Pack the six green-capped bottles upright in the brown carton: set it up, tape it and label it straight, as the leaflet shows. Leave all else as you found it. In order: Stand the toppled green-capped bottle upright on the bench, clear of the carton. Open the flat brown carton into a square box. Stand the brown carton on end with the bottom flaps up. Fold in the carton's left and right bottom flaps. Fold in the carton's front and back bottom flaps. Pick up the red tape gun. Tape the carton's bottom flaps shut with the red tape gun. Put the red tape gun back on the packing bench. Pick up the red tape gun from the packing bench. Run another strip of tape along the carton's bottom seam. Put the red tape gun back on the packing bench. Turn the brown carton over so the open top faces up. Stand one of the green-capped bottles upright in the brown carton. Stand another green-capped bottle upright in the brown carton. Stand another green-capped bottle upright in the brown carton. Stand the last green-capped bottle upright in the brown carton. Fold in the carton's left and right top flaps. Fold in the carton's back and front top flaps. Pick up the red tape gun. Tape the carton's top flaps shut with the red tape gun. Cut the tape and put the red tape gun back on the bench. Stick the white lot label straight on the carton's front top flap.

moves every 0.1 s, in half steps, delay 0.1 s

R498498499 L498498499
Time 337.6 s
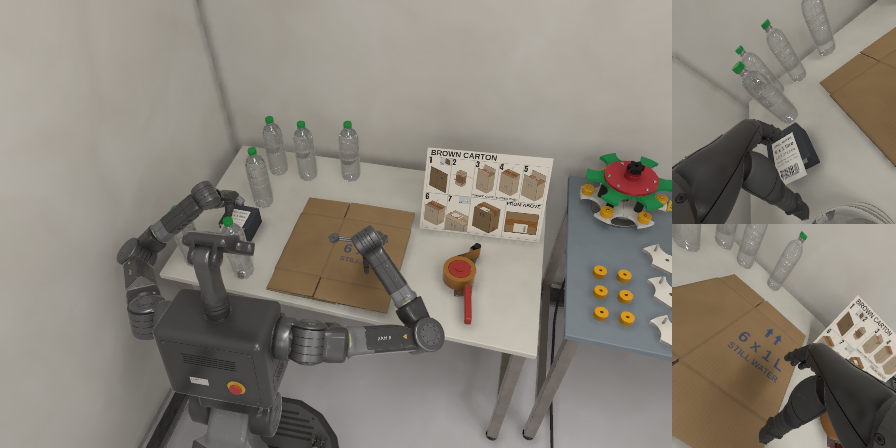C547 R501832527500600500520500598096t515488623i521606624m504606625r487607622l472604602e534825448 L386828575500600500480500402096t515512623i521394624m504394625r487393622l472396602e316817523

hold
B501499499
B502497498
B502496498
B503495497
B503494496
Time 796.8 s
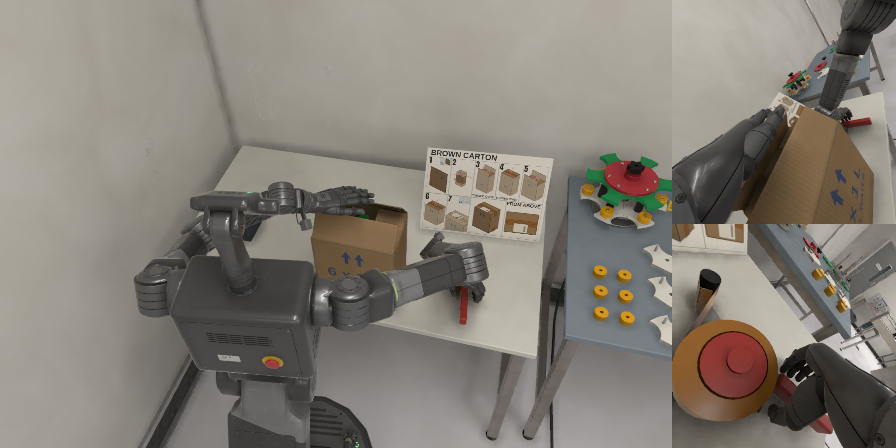C547 R576864511500599489600500493050t514515624i521579625m504579625r487580621l473582609e559762460 L483778515528595513413531461029t556396574i527357597m504346602r482355597l460377585e381780510

R498498496
Rt501503500i500497500m500497500r500497500l500498500
Rt501505500i500495500m500495500r500495500l500496500
Rl500496500
Rt500504500i500495500m500495500r500495500l500496500
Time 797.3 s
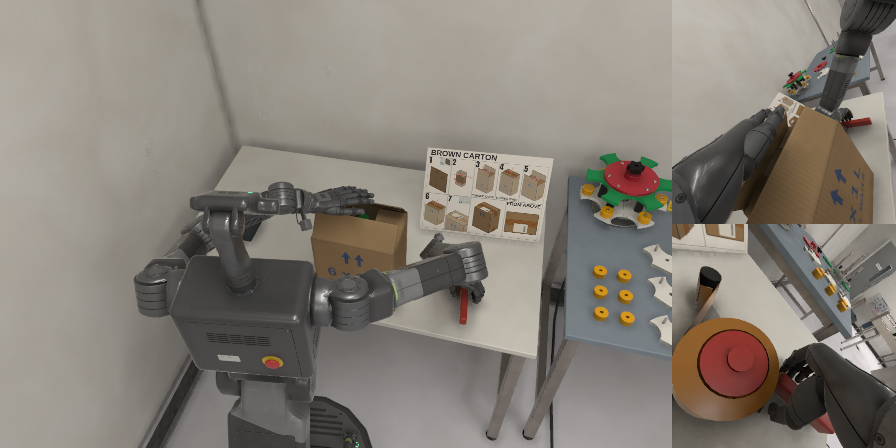C547 R576865510500599490600499493043t515518624i521576625m504576625r487577621l472579609e559762461 L483778515528595513413531461029t556396574i527357597m504346602r482355597l460377585e381780510

Rt500504500i500495500m500495500r500495500l500496500
Ri500495500m500495500r500495500l500496500
R498498499t500503500i500495500m500495500r500495500l500495500
Rt500503500i500495500m500495500r500495500l500495500
Rt500504500i500495500m500495500r500495500l500495500
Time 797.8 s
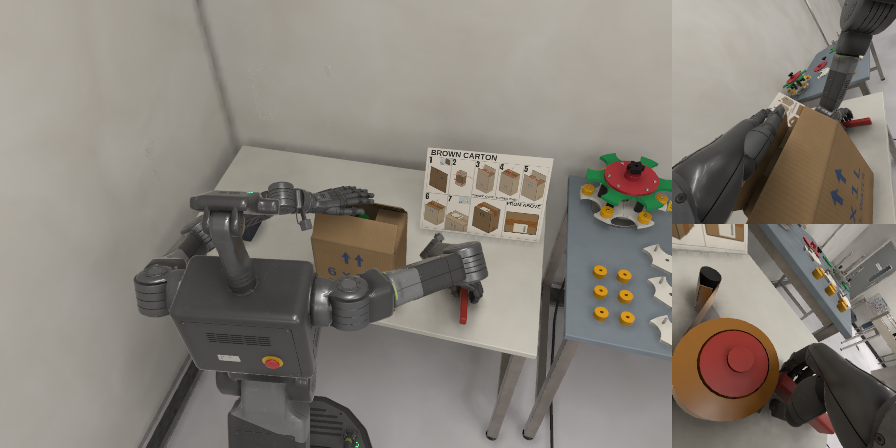C547 R576865510500599490600499493031t515522624i521568625m504569625r487569621l472573609e559762461 L483778515528595513413531461029t556396574i527357597m504346602r482355597l460377585e381780510

Ri500495500m500495500r500495500l500495500
Rt500504500i500495500m500495500r500495500l500495500
Rt500504500i501500500m500495500r500495500l500495500
Rt500504500m500495500r500495500l500494500
Rt500499500i500501500m500495500r500495500l500494500
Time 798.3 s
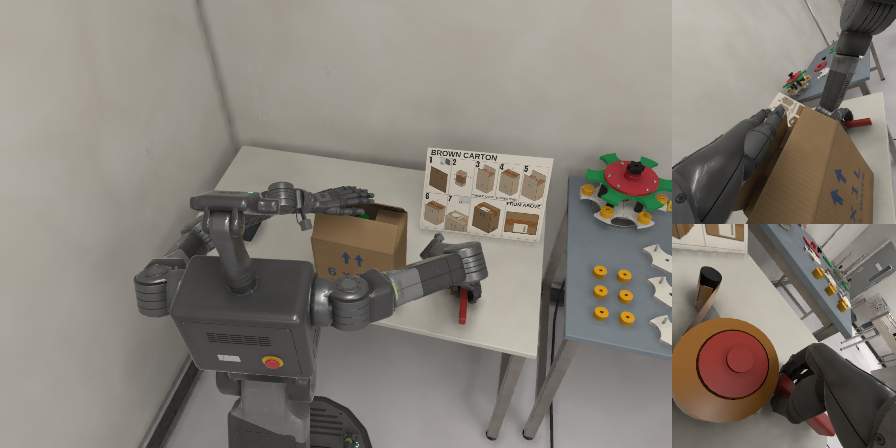C547 R576865510500599490600499493021t515527624i521564626m504561625r487562621l472565609e558762461 L483778515528595513413531461029t556396574i527357597m504346602r482355597l460377585e381780510

Rt500506499i500495499m500498499r500496500l500494500
Rt501518494i499489497m500496497
Rt503531488i499484494m500494496
R498496499500502500500t503532487i499484494m500492496r501495498
R498496499i499483494m500491497
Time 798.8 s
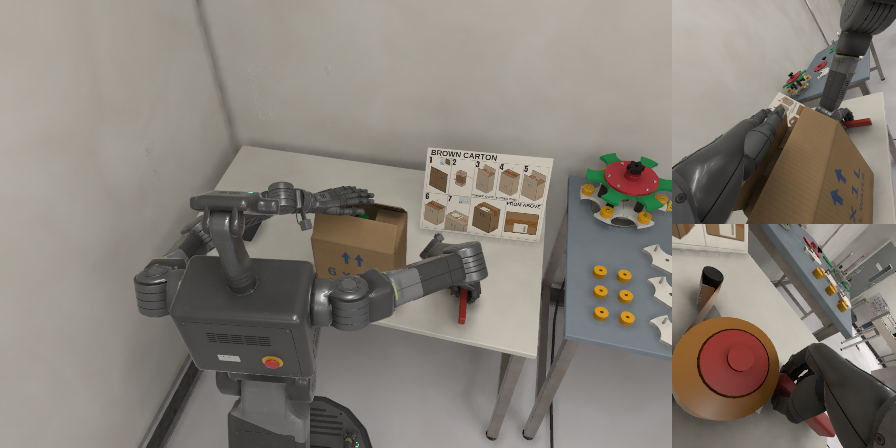C547 R576865510500599489600500493016t516530624i521562625m504560625r487558622l472558609e558762461 L483778515528595513413531461029t556396574i527357597m504346602r482355597l460377585e381780510

hold
hold
Rm501491496
hold
hold
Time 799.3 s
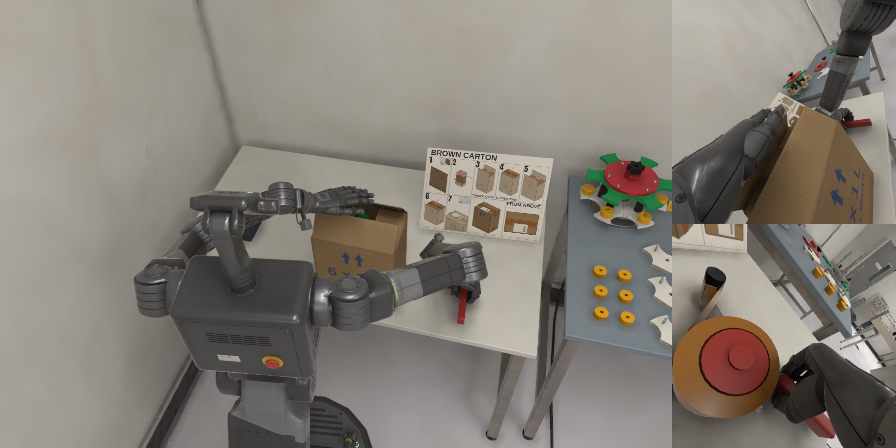C547 R576865510500599489600500492016t516530624i520562625m504560625r488558622l472558609e558762461 L483778515528595513413531461029t556396574i527357597m504346602r482355597l460377585e381780510

R501480498490486499500
R506464500482474500500
R507456498476470501500
R507456498476470501500
R504456498476468501500t499530488i500482493m500493497r500499500
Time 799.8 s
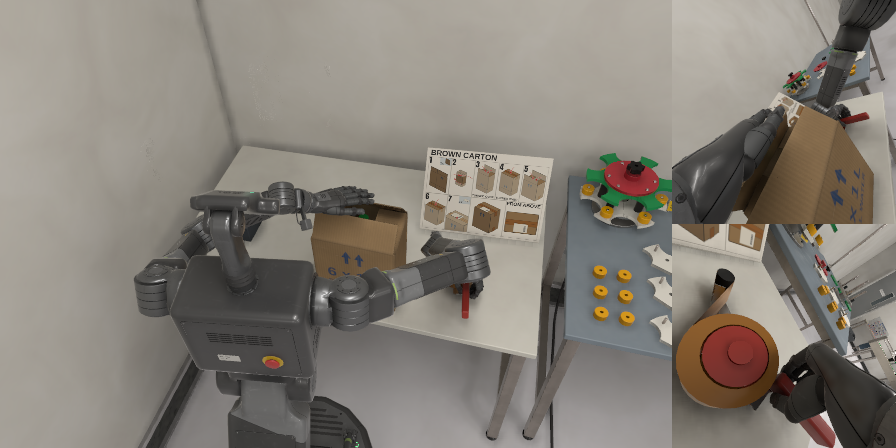C547 R578858510503597476600500510016t518530624i520562625m504559625r488555620l472558609e559759460 L483778515528595513413531461029t556396574i527357597m504346602r482355597l460377585e381780510

R505458497477468499500
R505460497479468498500
R505462497480468496500t497530487i501481493e507492488
R504464498478468495500t496530487r500498499
R504464495480468493500
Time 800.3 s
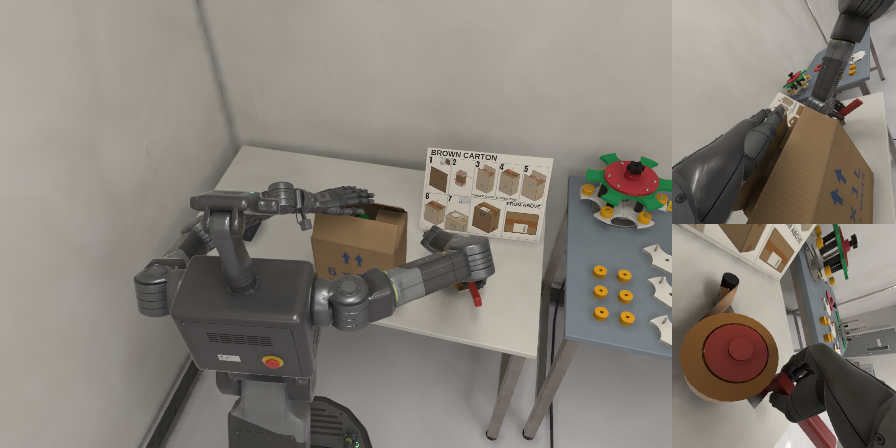C547 R580849509515590459592501538016t519530624i520562625m504558625r488555621l472558609e561755458 L483778515528595513413531461029t556396574i527357597m504346602r482355597l460377585e381780510

R503464497480468493500
R504466495480466493500
R503468497481466492500e508498481
R504472495485468490500t495530487i499482493
R504474495486466488500
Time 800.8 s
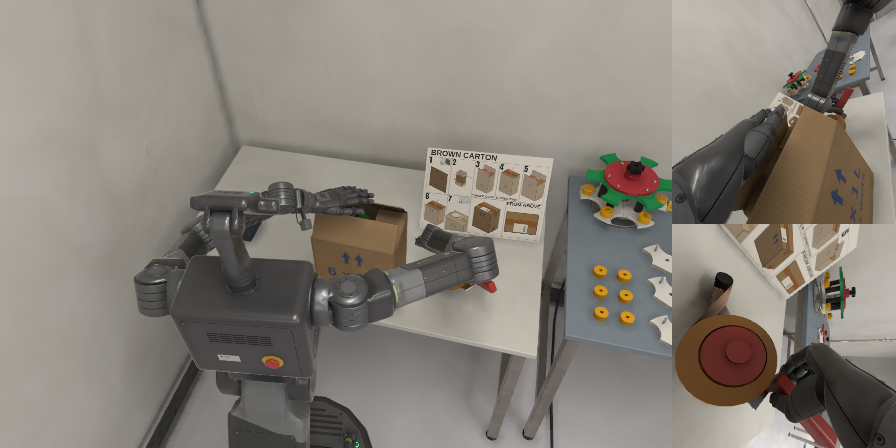C547 R582840508536580452577504563016t519530624i521562625m504558625r488554620l472558609e563752455 L483778515528595513413531461029t556396574i527357597m504346602r482355597l460377585e381780510

R504474495486466488500
R502476494486466488500
R502476494486466488500e510502469
R502476494488466487500t494530487e511502465
R504476493488466487500
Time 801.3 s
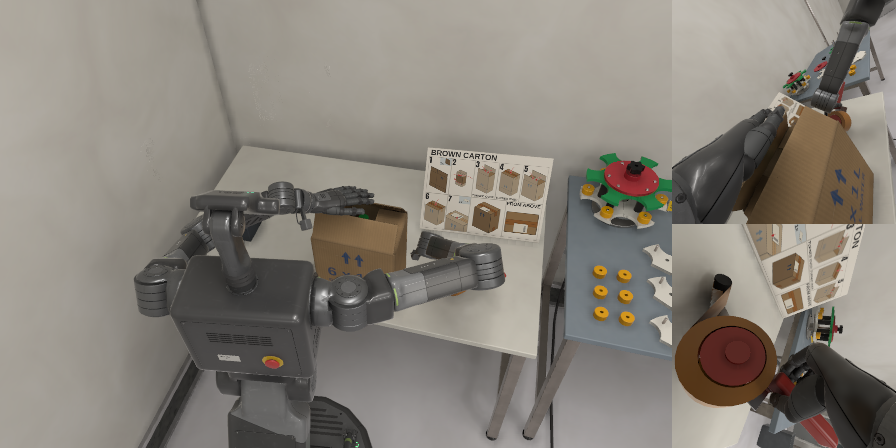C547 R585834507559568457555505584016t518530624i521562625m504559625r488555620l472558609e565751449 L483778515528595513413531461029t556396574i527357597m504346602r482355597l460377585e381780510

R501478493489464485500
R498480493492464485500e509502461
R497482495494466485500
R497482495494466485500
R498482496496464483500t494530487
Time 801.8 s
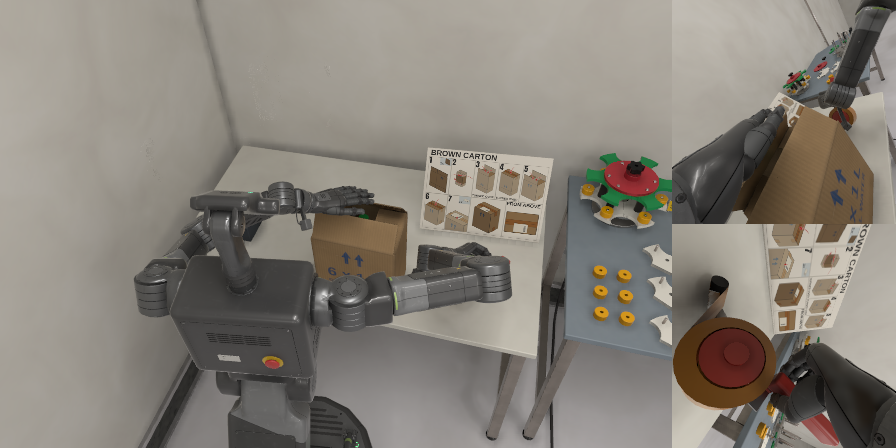C547 R586829507579555475526506596016t517530624i521562625m504559625r488555621l472558609e568751440 L483778515528595513413531461029t556396574i527357597m504346602r482355597l460377585e381780510

R498484493496466483500
R498482493496466483500
R497478495496466483500
R497470495497466482500
R498464496500468479500t494529487m501493497
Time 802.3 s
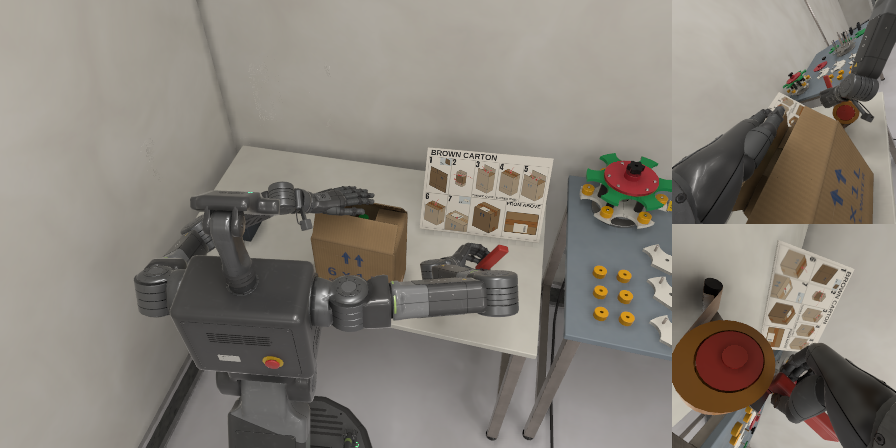C547 R587825507591541501496508600016t516530624i521562625m504559625r488556621l472558609e569750430 L483778515528595513413531461029t556396574i527357597m504346602r482355597l460377585e381780510

R498456496504470477500
R500450494504470477500
R501442496505470478500
R504436498505470478500
R507428501509472484500e487496426
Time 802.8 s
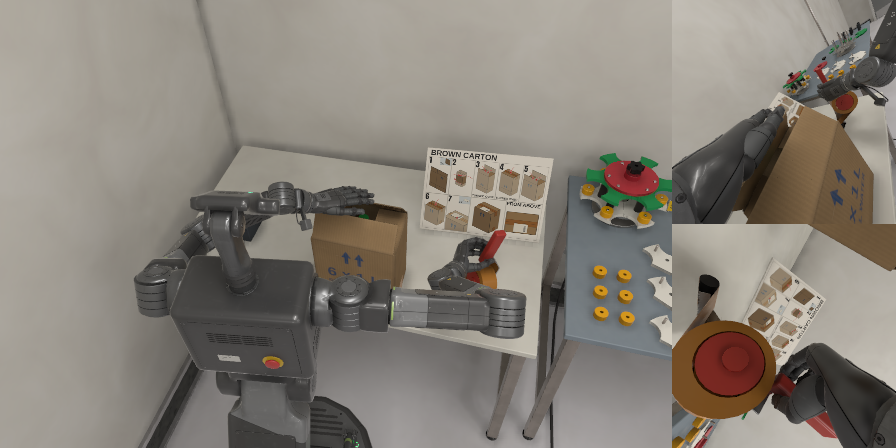C547 R587812507594521528470508595016t515529624i522562625m505560625r488557621l472558609e569749415 L483778515528595513413531461029t556396574i527357597m504346602r482355597l460377585e381780510

R512420505510470488500e482500419
R516410506511470493500t496530488m500493498r501494498e474504416
R520400507511468496500
R525390511513468500500
R524396512512468505500
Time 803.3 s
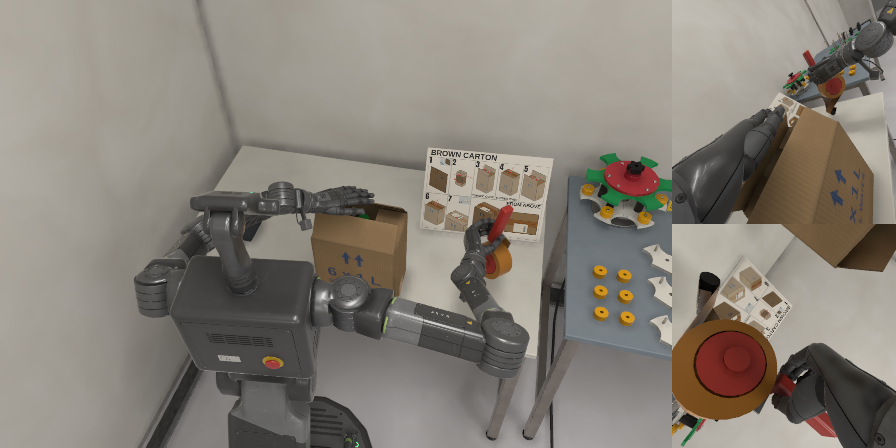C547 R591789510583509554445503584016t515529624i522561625m504560625r488558622l472558609e565748394 L483778515528595513413531461029t556396574i527357597m504346602r482355597l460377585e381779510

R519418508509476505500
R515446504505484504500
R509462505503488503500e480592496
R508462506504488501500
R505460507504488501500
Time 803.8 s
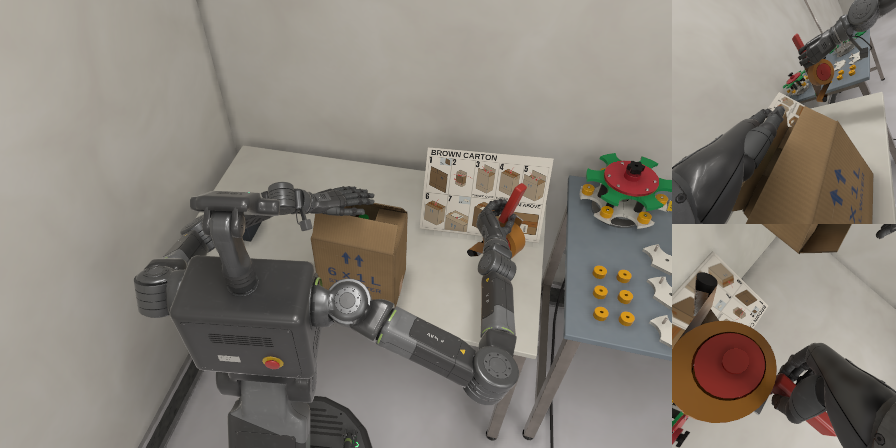C547 R596773512572509569431495573016t515529624i522561625m504560625r488558622l472558609e559763386 L483778515528595513413531461029t556396574i527357597m504346602r482355597l460377585e381780510

R509452511506484502500e494556529
R518438513510476503500t497530488r501493497e503548547
R527430515513468506500e512532560
R531430516513464506500e524500565
R531438516515464504500e532468558
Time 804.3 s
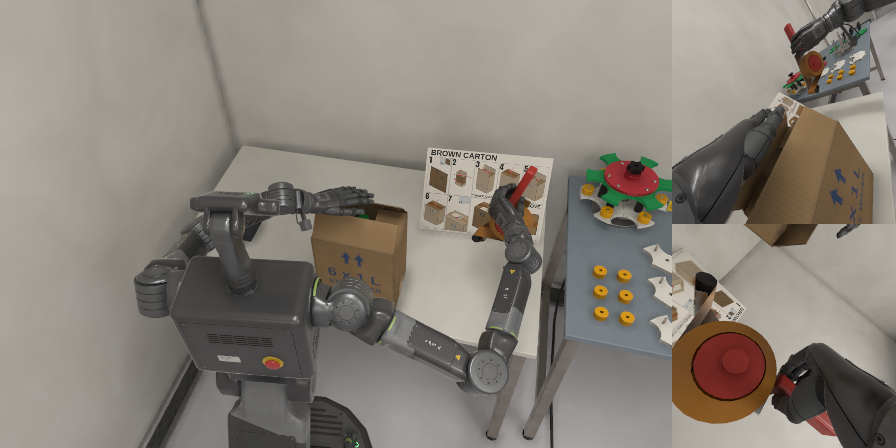C547 R601760516556505583418487556016t515529624i522561625m504560625r488558621l472558609e559778396 L483778515528595513413531461029t556396574i527357597m504346602r482355597l460377585e381780510

R530442517515464504500e538444558
R524452512512472505500e532440546
R512470505506486502500e516466527
Re505490510
hold
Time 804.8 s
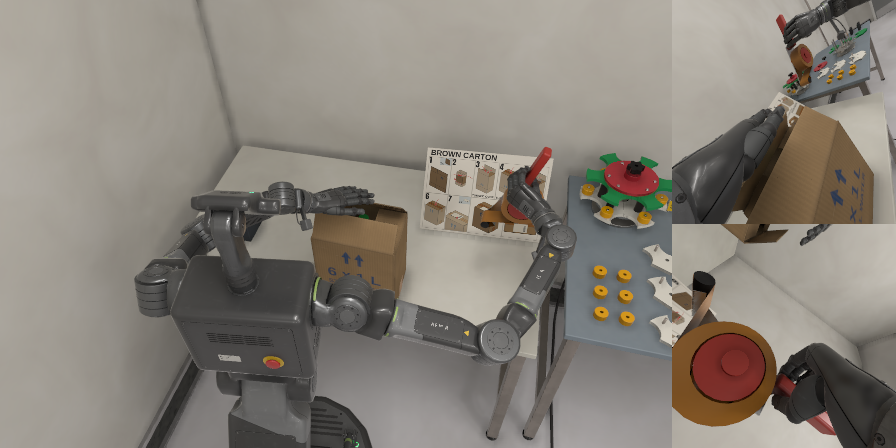C547 R607749519535498594408480533016t515529624i522561625m504560625r488558622l472558609e566767408 L483778515528595513413531461029t556396574i527357597m504346602r482355597l460377585e380780510

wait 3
R496496499
Rt498530488i499485494
R494496498
hold
hold
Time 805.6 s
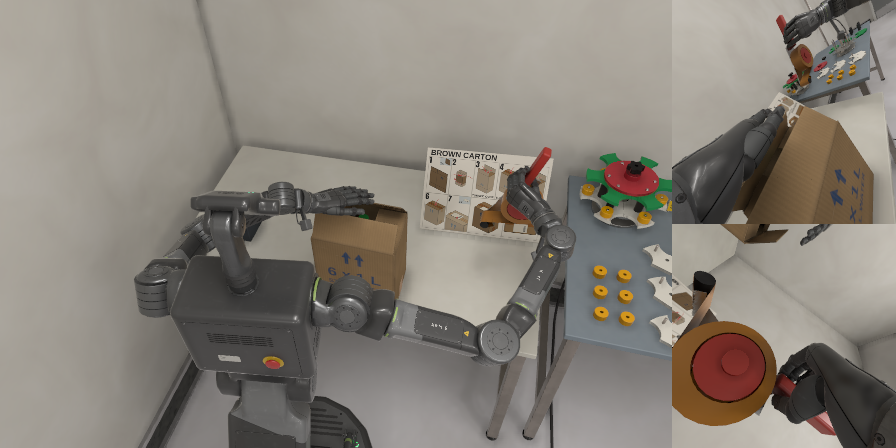C547 R607749519535498594408480534016t515529624i522561625m504560625r488558622l472558609e566768408 L483778515528595513413531461029t556396574i527357597m504346602r482355597l460377585e380780510

R496474499 L462484526499488502500
R496454499e508468499 L428472552497476503500
R494442500e508458496 L409466562496472502500
R493446499e508462499 L407466558496472502500
R496446499e506466500 L405466554497472503500
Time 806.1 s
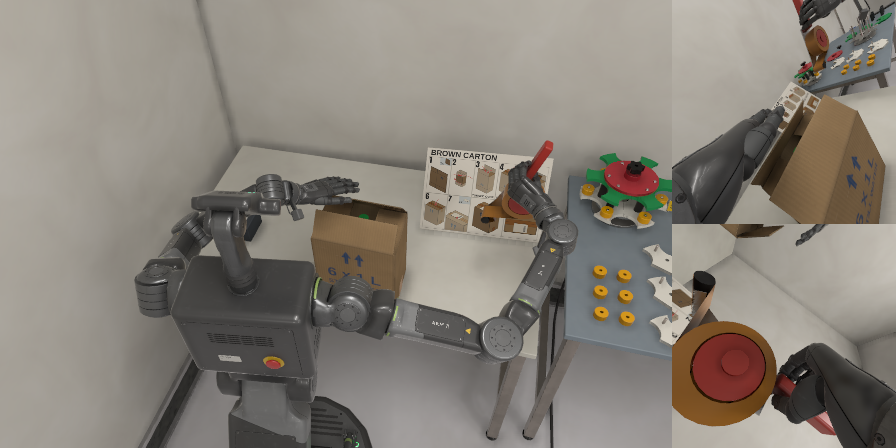C547 R606743519535499594408480534016t515529624i522561625m504560625r488558621l472558609e567763407 L472774524525596515419529449029t556396574i527357597m504346602r482355597l460377585e372777511

R498452499502500501500t499530488r500492496e504470501 L406468549497472503500
R500456497e505480507 L402468545497474503500
R497462497e503486505 L400468538496474505500
R496466499e502488504 L395470535496474505500
R496472499e502492507 L393470530497474503500
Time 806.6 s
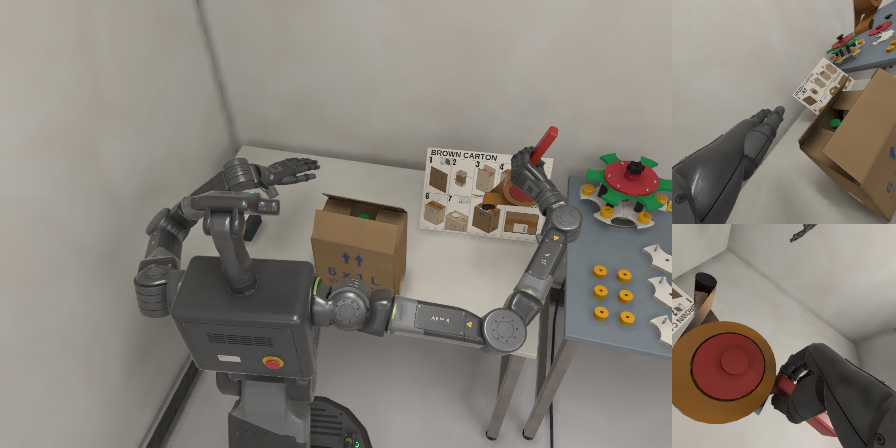C547 R606732519535498594408479534016t515529624i522561625m504559625r487557621l472558609e568756408 L446766536519597517434525430029t556396574i527357597m504346602r482355597l460377585e356772510

R497478497e502496507 L393474525497476503500
R497484497e502494504 L394476520497476503500
L391478515497474503500
R498494499 L390478509497474503500
L387482504495474503500
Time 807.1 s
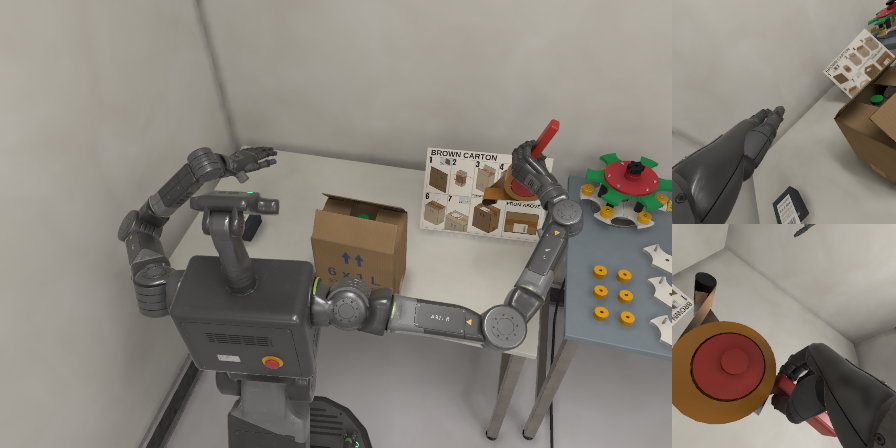C547 R606727519535498594408479534016t515529624i522561625m504559625r487557621l472558609e568755409 L418759543513597518451522416029t556396574i527357597m504346602r482355597l460377585e339767504

R496494499 L388484500495474503500
L386486496496472505500
L394490492497474503500
L433494493499484502500
L473496498499494502500
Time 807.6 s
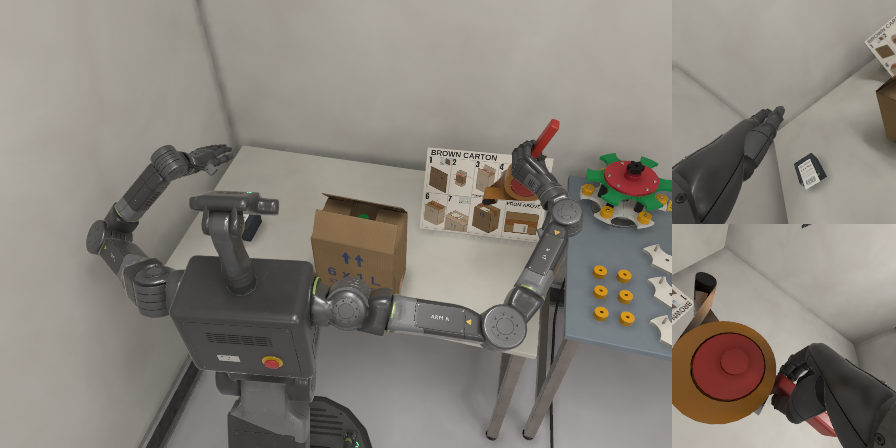C547 R606727519535498594408479534016t515529624i522561625m504559625r487557621l472558609e568755409 L389756542506598517473518406029t556396574i527357597m504346602r482355597l460377585e322764493

hold
Rt500531488i498484494m500494498
hold
hold
L496500499
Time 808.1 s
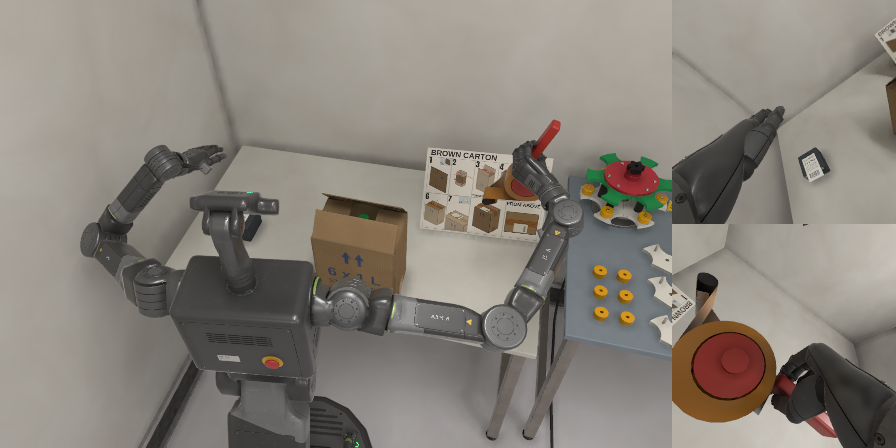C547 R607728519535498594408479534016t515529624i521561625m504559625r487557621l472558609e568755409 L386755542505598517475517405029t556396574i527357597m504346602r482355597l460377585e320763491

R494494500 L496500502
R496494499
hold
hold
hold
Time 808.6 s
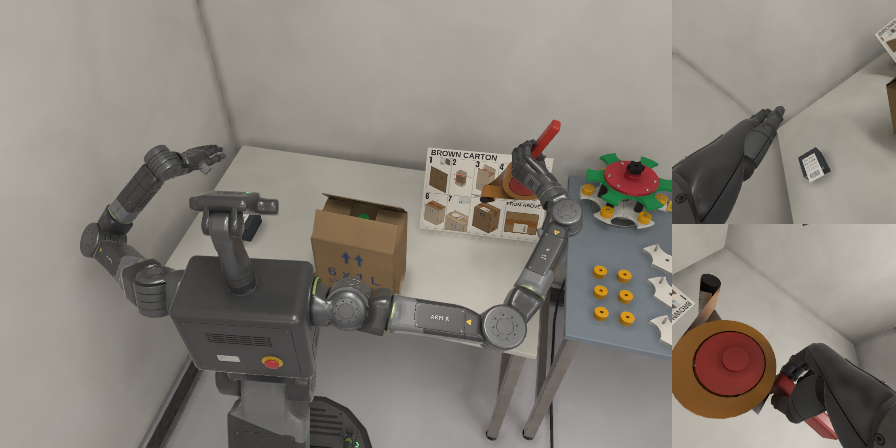C547 R606727519535498594408479534016t515529624i520561625m504559625r487557621l472558609e568755409 L386755542505598517475517405029t556396574i527357597m504346602r482355597l460377585e320763491

B497503505
B489511519
B478521537
B468528551
B464532557
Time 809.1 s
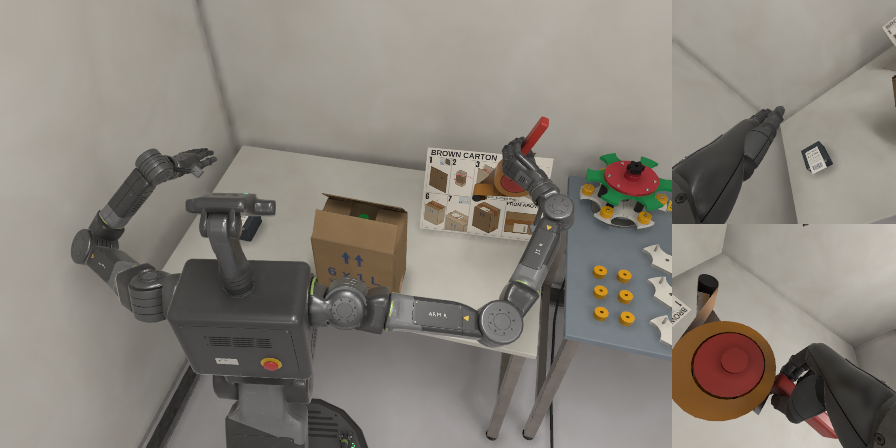C547 R598729526530499596407479529016t515529624i520561625m504559625r487557621l472558609e564755412 L376756537503599517480517403029t556396574i527357597m504346602r482355597l460377585e311763481

B466531554
B473525544
B484515527
Rt498530488
hold
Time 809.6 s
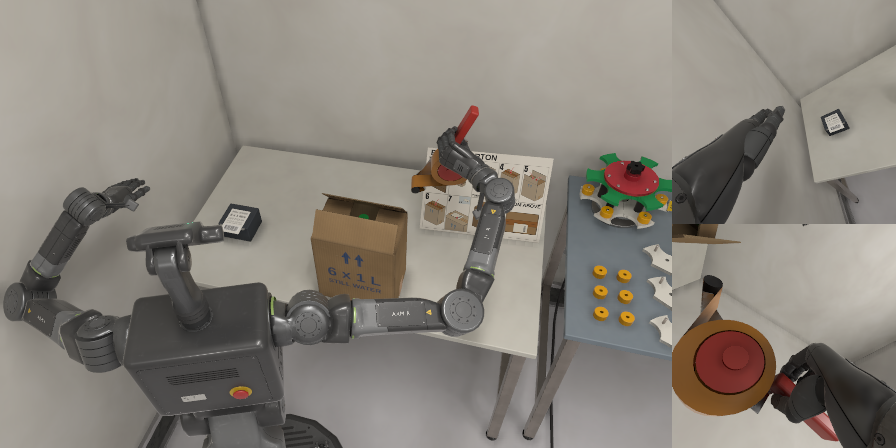C547 R559725535513497599403480512016t516529624i520561625m504559625r487556620l472558609e549755421 L339755507501598518498518402029t556396574i527357597m504346602r482355597l460377585e289763445

hold
hold
R488488490
hold
hold
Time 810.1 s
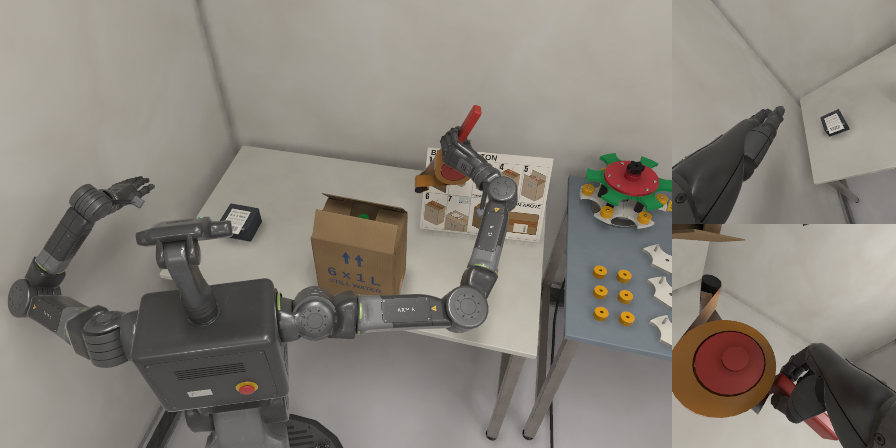C547 R562727538513498599403479512016t516529624i520561625m504559625r487556620l472558609e550755421 L342755510501598517497517402029t556396574i527357597m504346602r482355597l460377585e289763445

hold
hold
hold
hold
Lt509506503i499503505m500502502
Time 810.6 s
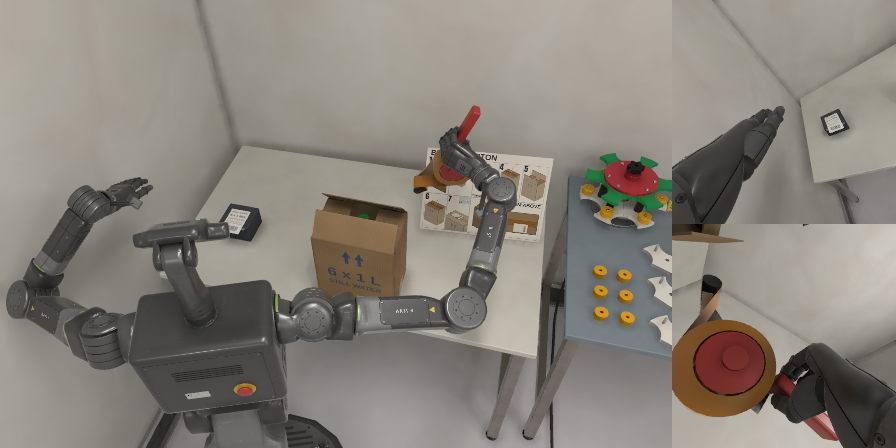C547 R562728537513498599403479512016t516529624i520561625m504559625r487556620l472558609e549755421 L342755510501598517497517402029t556396574i527357597m504346602r482355597l460377585e289763445

Lt522529518i497513514m500511510r501505505l501501501
Lt516559537i496523520m500524517r503513513l503504505
Rt497530488r502494497 Lt486584545i495530521m500534519r504527519l507511511
Lt444586535m500534514r504527517l509513513
Lt443562516r503520510l509514512
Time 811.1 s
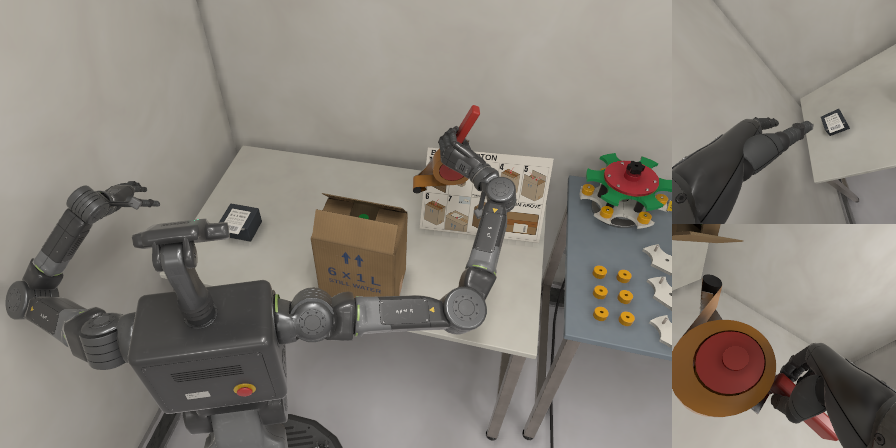C547 R561727537513498599403479512016t516529624i520561625m504559625r488556620l472558609e549755421 L341755510501598517497517402059t574448608i523378616m504369618r484368610l463381590e289763445

Lt465532502i500508504m500513503r502514505l506510507
Rr500495497 Lt490516497i500505502r501508503l503505504
Lt494507498
hold
Re502484494
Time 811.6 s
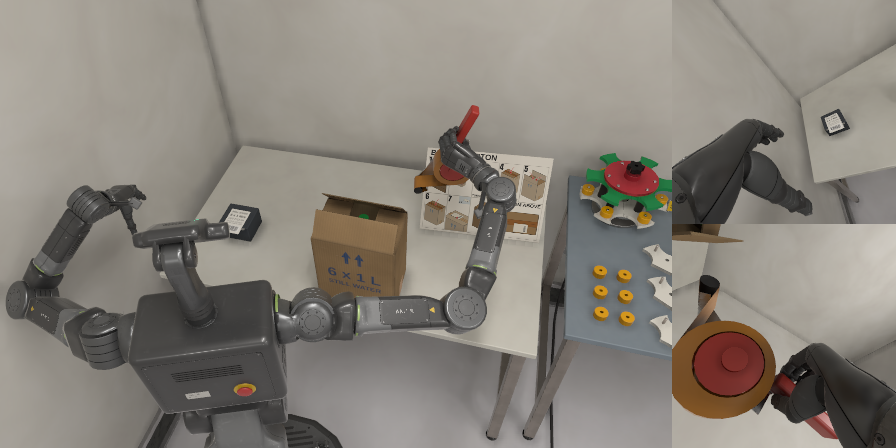C547 R561727537513498599403479512016t515529624i520561625m504559625r488557620l472558609e549755421 L341755510501598517497517402096t520511624i521395625m504394626r488393621l471395602e289763445

hold
Re502482494
hold
Re502482494
hold
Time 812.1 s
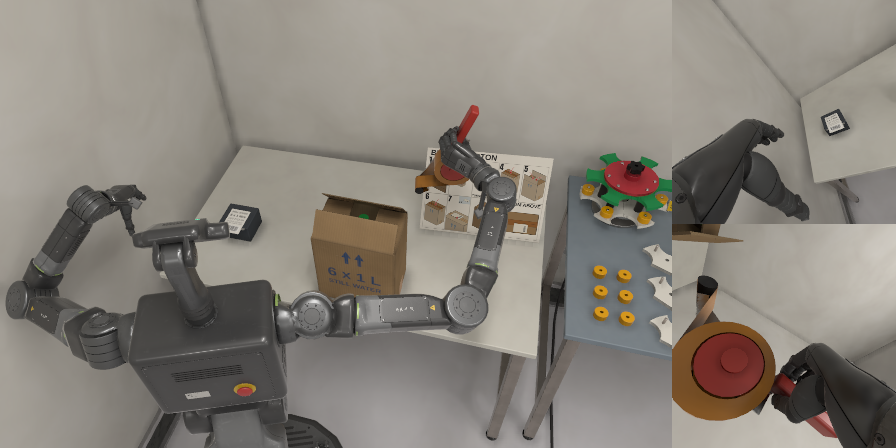C547 R561727537513498599403479512016t515529624i520561625m504559625r488557620l472558609e550751420 L341755510501598517497517402096t515513623i521395625m504394626r488393622l472395602e289763445

Re501482496 Le500500503
hold
Re501482496 Le500502503
hold
Re501484496
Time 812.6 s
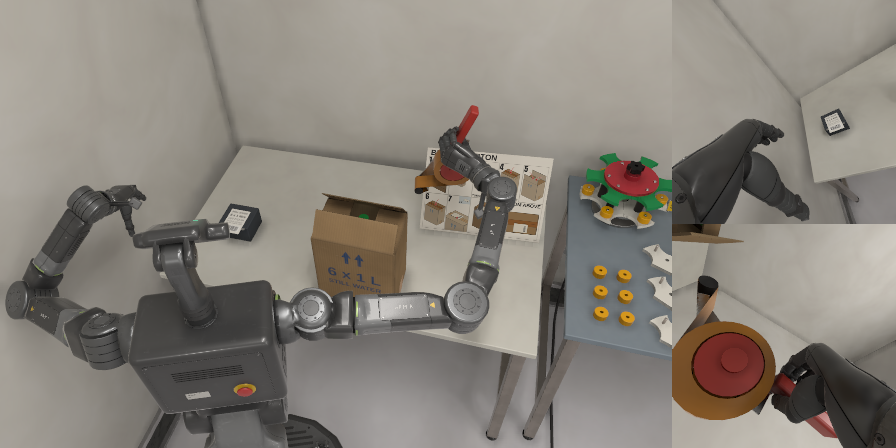C547 R561727537513498599403479512016t515529624i520561625m504560625r488557620l472558609e550747418 L341755510501598517497517402096t515513623i521395625m504394626r488393622l472395602e289763445

Rt497530488m500493497r501495498
Re501480496 Le498498499
hold
Re500482497 Le500498503
Le505504507
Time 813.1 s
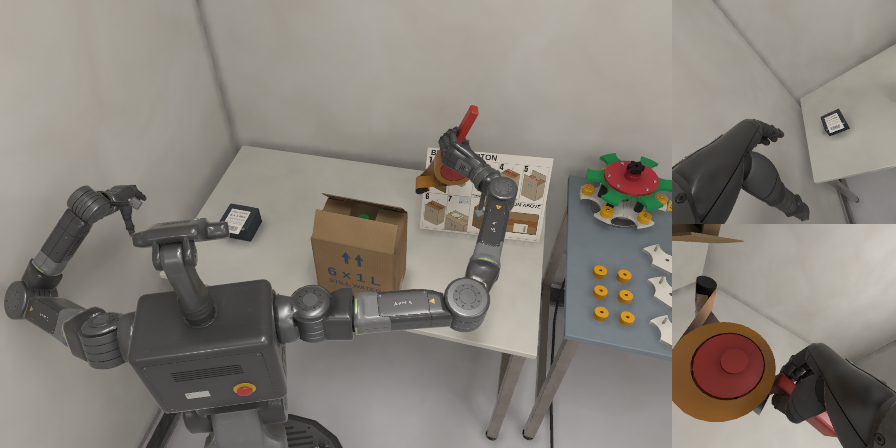C547 R561728537513498599403479512016t515529624i520561625m504560625r489558620l472558609e550744417 L341756510501598517497517402096t515513623i521395625m504394626r488393622l472395602e289763444

Re497480497
Re497474495
hold
R497496497e498482499
Re497476497
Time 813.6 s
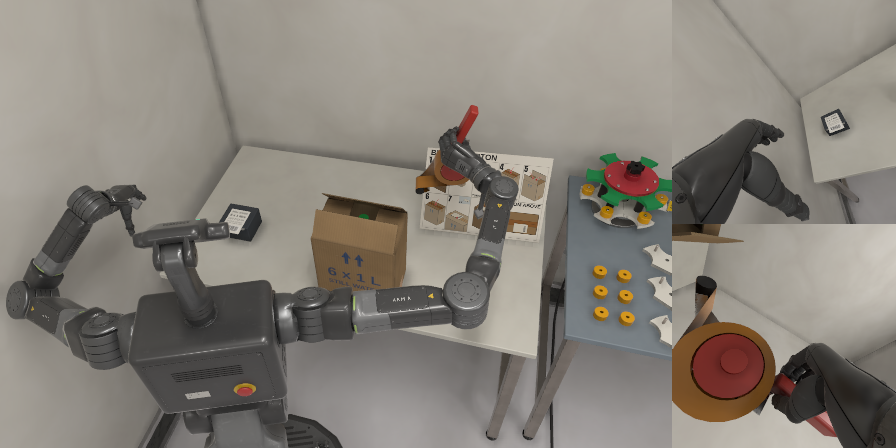C547 R561727537513498599403479512016t515529624i520561625m504560625r489558620l472558609e550739417 L341755510501598517497517402096t515513623i521395625m504394626r488393622l472395602e289763445

Re497472500
Re496474499
Re496472502
Re496474505
hold
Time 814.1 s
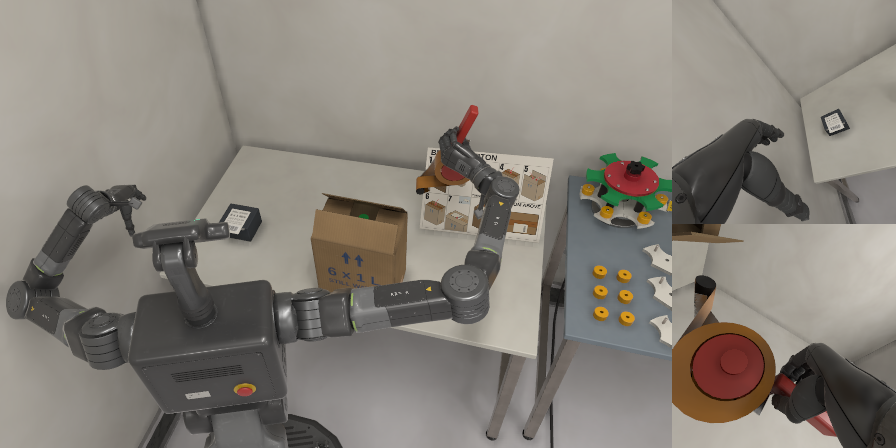C547 R561727537513498599403479512016t514529624i520561625m504560625r489558620l472558609e549732417 L341755510501598517497517402096t515513623i521395625m504394626r488393622l472395602e289763445

hold
L503496503t500498501i500501501m500502500r500503500l500502501
R501506493500502500500t499530488m501493497r500496498 L530474515500504494500i500501500r500502500e517476533
R506516487 L559450529499506489500l500501501e533458560
R511522483500504500500 L577440536498506487500i500499500e544442569
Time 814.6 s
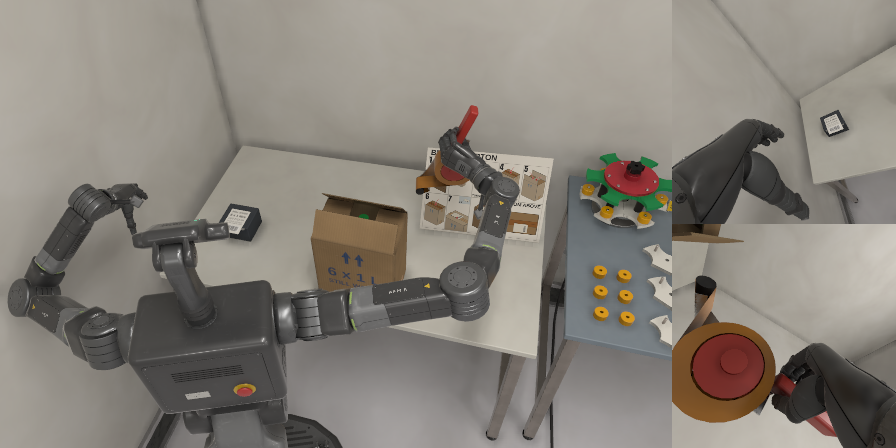C547 R561728537513498599403479512016t515529624i520561625m504560625r489558620l472558609e549730416 L344753511502598517497517402096t515511623i521397625m504395626r488395622l472397603e290762448

R511522483 L581438537496506486500e545442564
R507520482500502500500 L578442534497508485500e552452559
R503524481498502499500 L578448534497508485500
R504520480500504500500 L582456533499508486500
R507524480500504500500 L588464532499508486500
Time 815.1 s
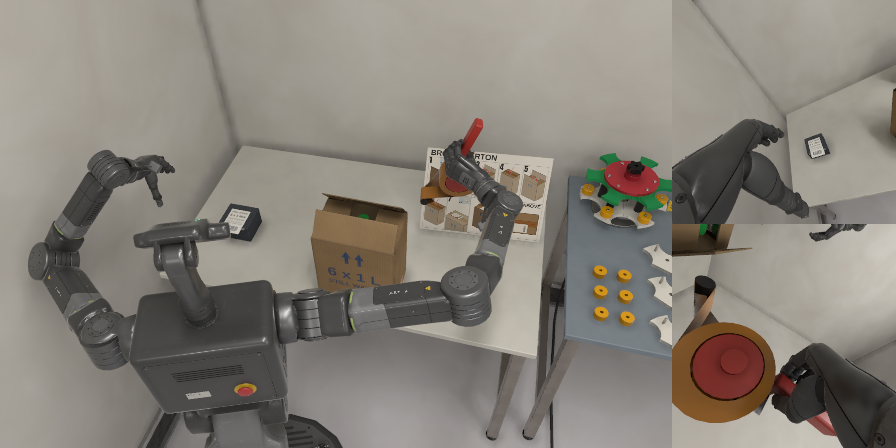C547 R565735532516498599403479515016t515529624i520561625m504560625r488558620l472558609e548729413 L366738521515598513492515401096t515510624i521396625m504395626r488395622l472397603e304749465

R505526478500504500500 L595472530499508483500
R504526480 L596478529499508483500
R502524479500504500500 L597484527499508483500
R502524476500504500500 L597488524499508483500
R501526474498504499500 L598492520499508483500
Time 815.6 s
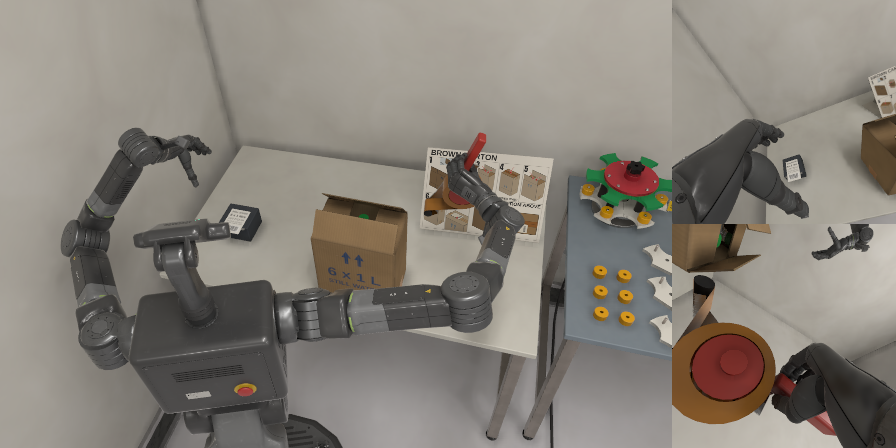C547 R567743527519498598404479518016t515529624i520561625m504560625r488558620l472558609e548729409 L392731529530595510487514402096t515510624i521396625m504395626r488395622l472397603e322744477

R502528476498504499500 L600494518499508483500
R502528476500504500500 L601498517497508482500
R501528474500504500500 L601504514497510482500
R499528476500504500500 L600510511499510483500
R501528474500504500500 L599516507499508483500e563512509
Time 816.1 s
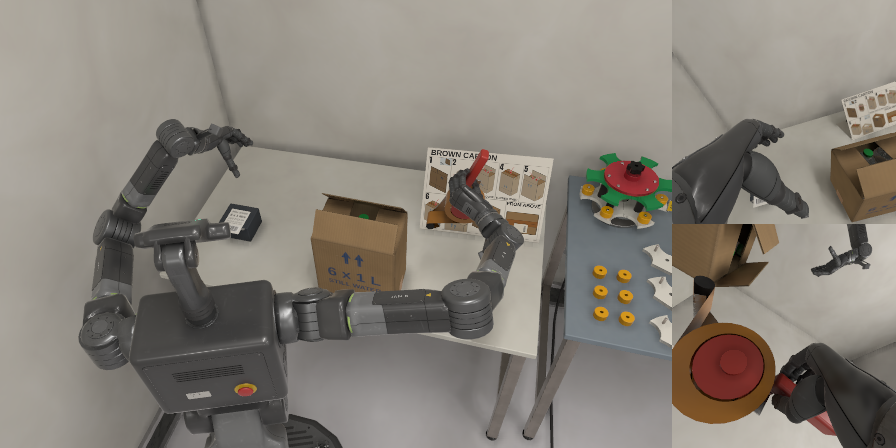C547 R568751521523498597405479522016t515529624i520561625m504560625r488558620l472558609e547728405 L420731535544589504481514403096t515510624i521396625m504395626r488395622l472397603e340745483

R499528473500504500500 L597522506497508482500e559518505
R496526473500504500500 L595526505497508482500e553514503
R495526475498504499500 L590538502499508483500e537502503
R497524476498504499500 L584548500499508483500e520494501
R498522477500504500500 L575562498499508483500e514498502
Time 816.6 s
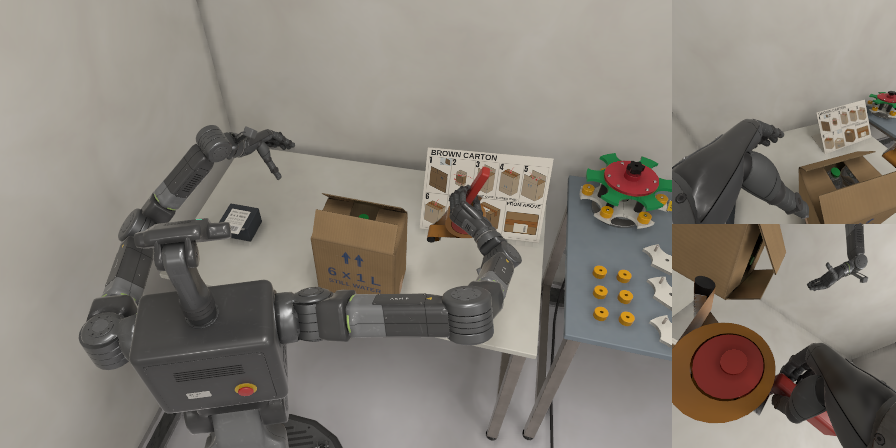C547 R569760515527498596406479526016t515529624i520561625m504560625r488558620l472558609e547728401 L447737537557582498475515404096t515510624i521396625m504395626r488395622l472397603e354747485

R497520479t500530488r500496499 L568572497497508485500e513502500
R495518481500502500500 L564580496498506487500e514504499
R495518481500504500500 L561584496498506487500e521504500
R495518481500504500500 L561586496498506487500e525502498
R495516481 L555582497498506487500e533500499
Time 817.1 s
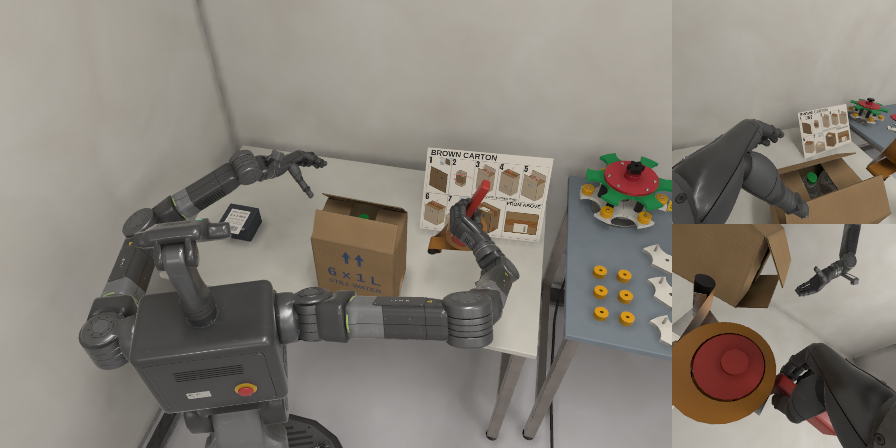C547 R569766509530498595407479529016t515529624i520561625m504560625r488558620l472558609e546729398 L467757537567574491470516406096t515510624i521396625m504395626r488395622l472397603e357748485

R495510488 L534550497499504492500e527500499
R497500495
L496498499
hold
R496496499500502500500
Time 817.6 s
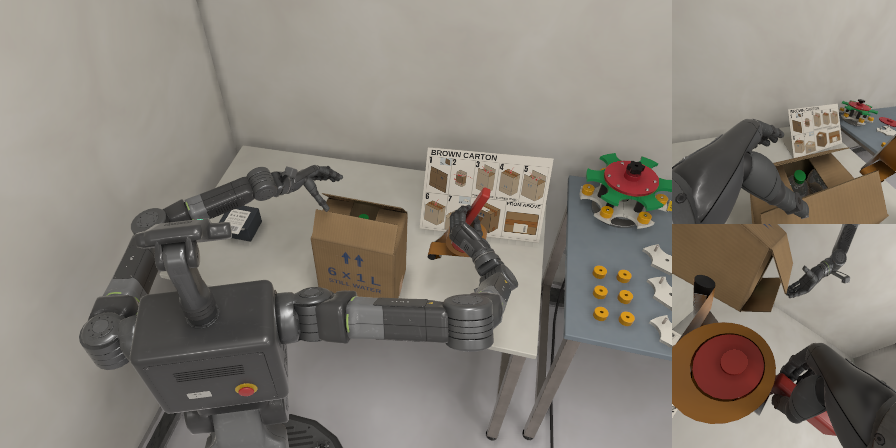C547 R569769507531498595407479530016t515529624i520561625m504560625r488558621l472558609e546729398 L475768536571570489468517407096t515510624i521396625m504396626r488395622l472397603e361748485

hold
hold
L498496499
hold
hold
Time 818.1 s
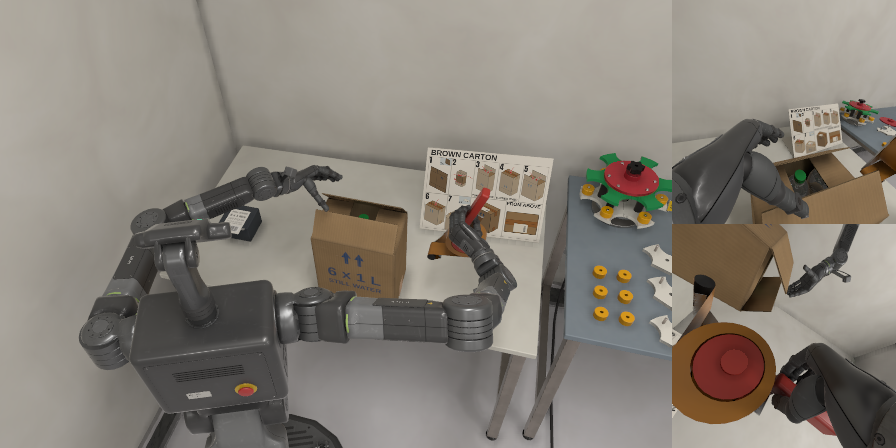C547 R569769507532498595407479531016t515529624i520561625m504560625r488558621l472558609e546729397 L475768536571570489468517407096t515510624i521396625m504396626r488395622l472397603e361748485

hold
L497526500495506503500t500499500i500501500r500501500e511496499
L497550500490510505500e517506499
L499552502493508505500m500501500e514516496
L498538499t500495501i500504501m500502500r500502500l500501500e508520496
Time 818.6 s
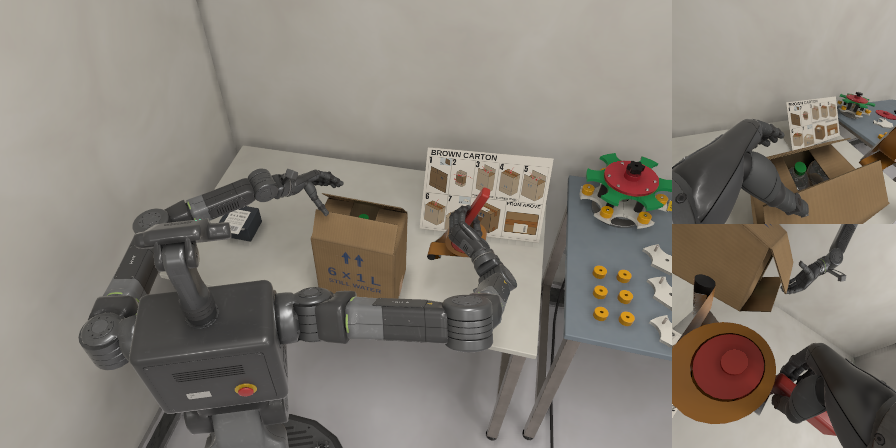C547 R569769507532498595407479531016t515529624i520561625m504560625r488558621l472558609e546729397 L475775536568571483464512408096t515509624i521397625m504396626r488396622l472397603e362748485

L497530497500500500500t500492501i500507501m500507500r500508500l500505503e508518499
Rt501530488m500493498 L497524497m500510500r500510500l500507504e503512497
L496518499503498497500t500495500i500504500m500504500r500505500
L496514499t499501500i500505500m500505500r500498500l501507503
L497516497503496500500i500509500m500504500
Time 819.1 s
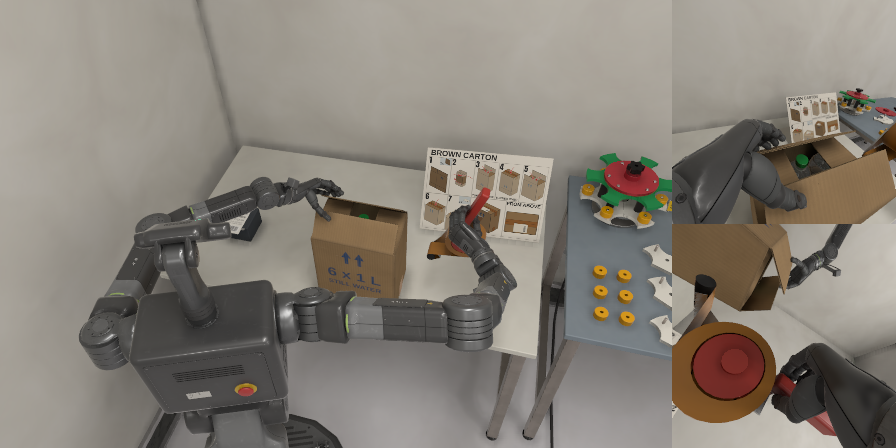C547 R569769507532498595407479530016t515529624i520561625m504560625r488558620l472558609e546729397 L475782536569570483464513408082t516502625i521404626m504404626r488404622l472404607e363752485

L498516499503496500500m500510500l500499500
L498518499503496497500t499490501i500499500m500499500r500501500l499500500
L498518499r500501500
L497520497501498498500t499489500i500498500m500498500l499500500
L497520500503496500500t499492500r500501500l498498499
